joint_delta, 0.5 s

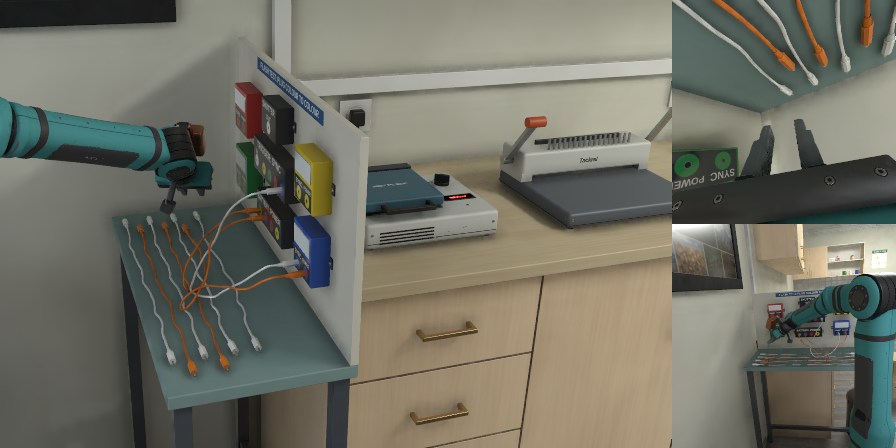R joints -1 -4 113 49 37 -68, 737 111 99, 61 46 -64, -61 79 -1, 27. Base. Camera -421 -1255 797, 71 58 -40, 65 -76 3

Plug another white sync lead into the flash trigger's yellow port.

R500543492568539383500 B500500500
